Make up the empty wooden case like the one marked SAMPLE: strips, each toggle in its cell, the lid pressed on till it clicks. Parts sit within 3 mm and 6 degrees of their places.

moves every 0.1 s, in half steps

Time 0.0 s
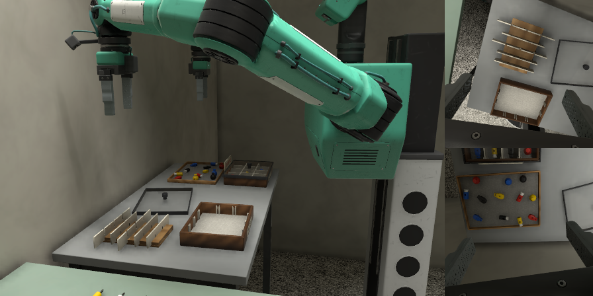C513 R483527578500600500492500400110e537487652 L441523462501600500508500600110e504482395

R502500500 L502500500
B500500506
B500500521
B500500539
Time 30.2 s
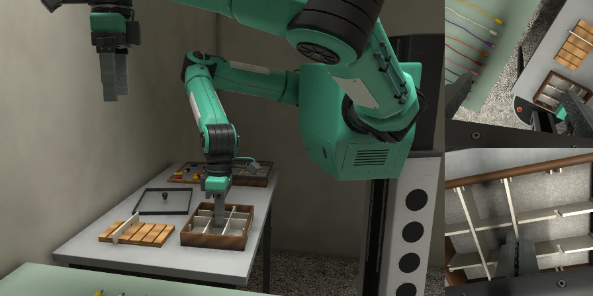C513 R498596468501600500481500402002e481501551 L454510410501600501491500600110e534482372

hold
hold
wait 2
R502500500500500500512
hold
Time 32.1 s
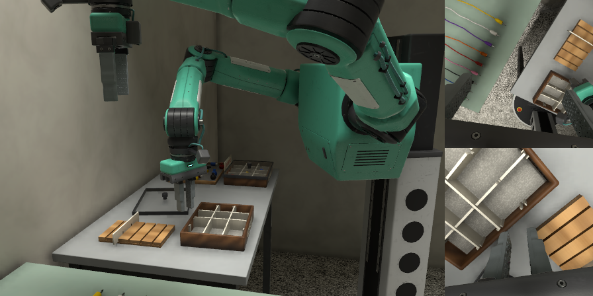C513 R473585466501600500423501436020e482497553 L454510410501600500491500600110e534482372

R376502493500598502500
R382506493500594502500e503522464
R392512496500586502500
R414516496500568502500
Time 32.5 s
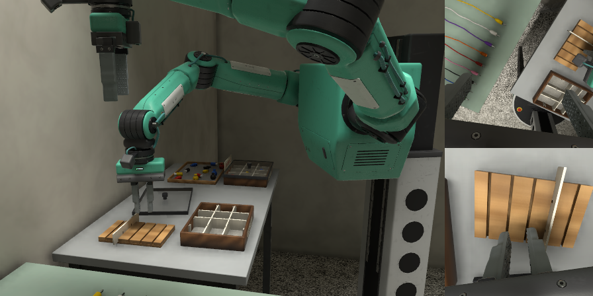C513 R448586465501600500400501499020e482502546 L454510410501600500491500600110e534482372

R442520498500546502500
R468518500500526502500
R488510501500510502500
hold
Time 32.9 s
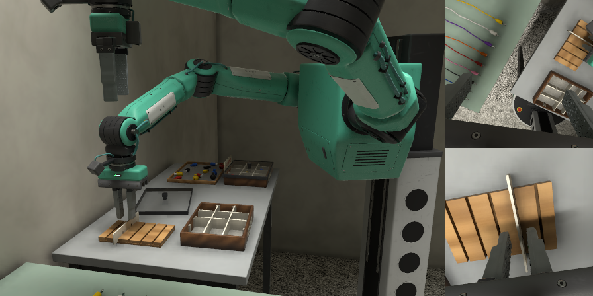C513 R439589464501600500402501522020e482507542 L454510410501600500491500600110e534482372

hold
hold
R502512498500500502500
R502522496
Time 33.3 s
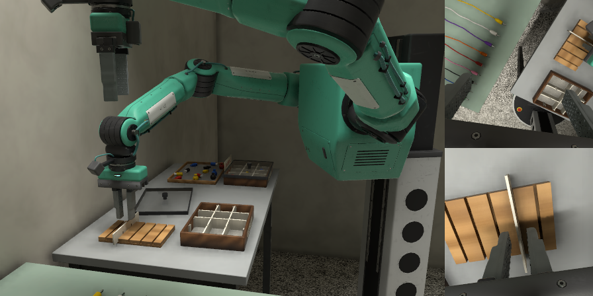C513 R439590464500600500402500522020e482507542 L454510410501600500491500600110e534482372

R504526498
R504524500
R504516502
R502508502
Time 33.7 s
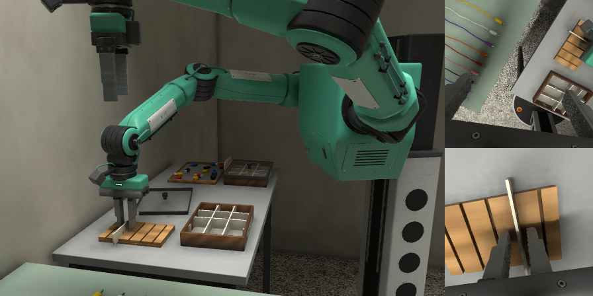C513 R440595463500600500402500522020e482510541 L454510410501600501491500600110e534482372

hold
R502500500500500500480
hold
hold
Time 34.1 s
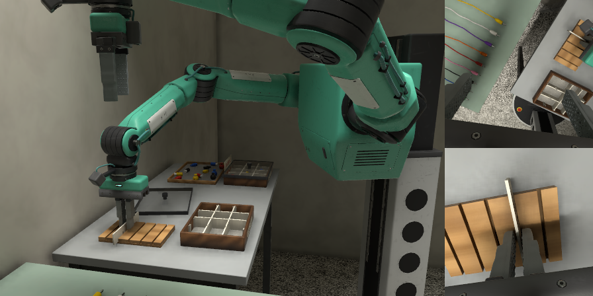C513 R440595463500600500402500522003e482510541 L454510410501600501491500600110e534482372

R502500502
R502498502
R502484502
R502468502
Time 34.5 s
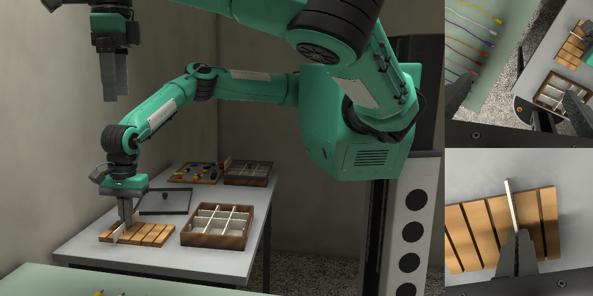C513 R440593463500600500402500522002e482510541 L454510410501600501491500600110e534482372

R502454502
R504448500500496500500
R522456500500482500500
R544466497500464500500
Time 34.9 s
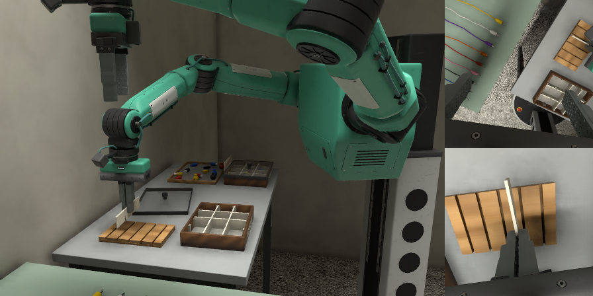C513 R443584463500600500401500513002e483504543 L454510410501600501491500600110e534482372

R575478494500440500500e503464518
R599484489500422500500
R615490487500410498500
R617496487500406498500
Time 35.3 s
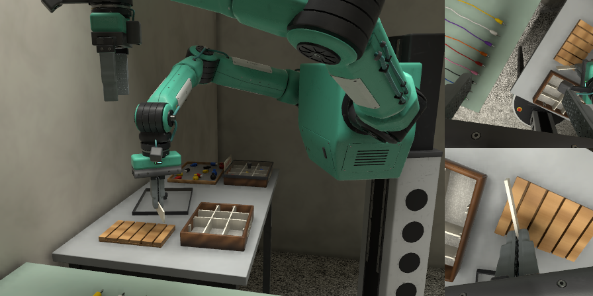C513 R463581461500600500410500456002e483497547 L454510410501600501491500600110e535482372

R619500487500404498500
R619504487500404498500
R611510488500410498500
R599516489500422500500e503504480
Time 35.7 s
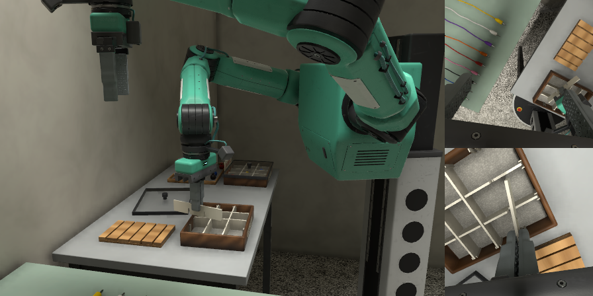C513 R487582458500600500458500409002e483496546 L454510410501600501491500600110e534482372

R573520491500442500500e503506480
R546520495500462498500
R524514500500482498500
hold
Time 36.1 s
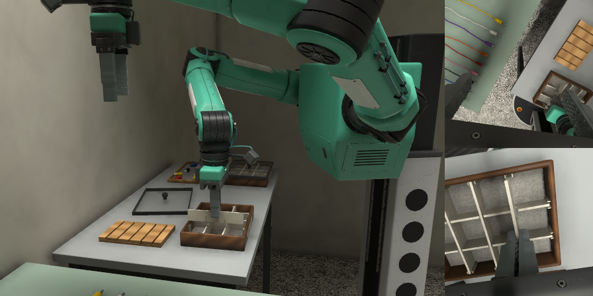C513 R496586457501600500481500402002e484498543 L454510410501600501491500600110e534482372

R502500502500500500500
hold
hold
R502506500
R504514500
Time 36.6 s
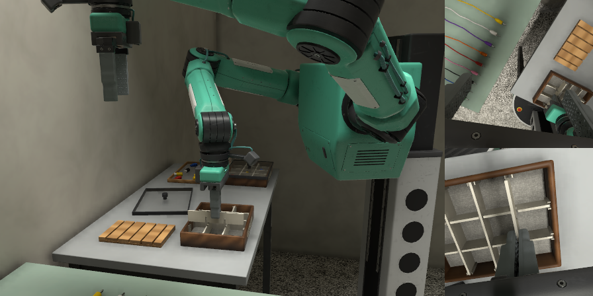C513 R496587457501600500480500402002e484498543 L454510410501600501491500600110e534482372

R504520502
R502522502
R500528502
R500532502
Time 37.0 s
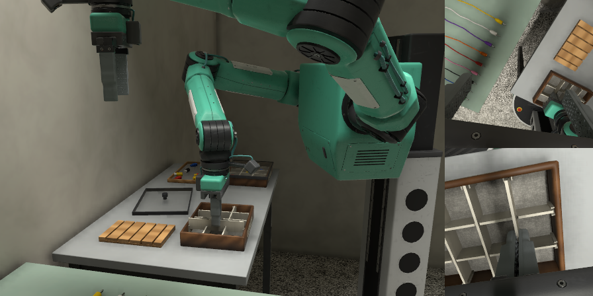C513 R496592457501600500480500402002e483501542 L454510410501600501491500600110e534482372

R502528502
R502520502
R502510502
hold
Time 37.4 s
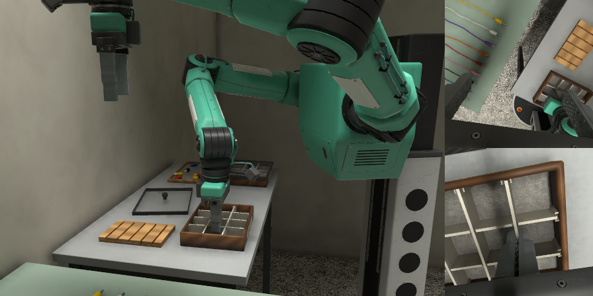C513 R496595457500600500480500402002e483503541 L454510410501600501491500600110e534482372

R502504502
hold
R502500502500500500500
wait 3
R502500502500500500512
hold
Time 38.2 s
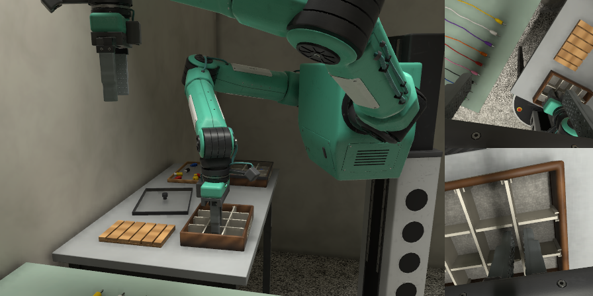C513 R496595457500600500480500402014e483503541 L454510410501600501491500600110e534482372

hold
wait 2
R502492500
R502484500
R502474502
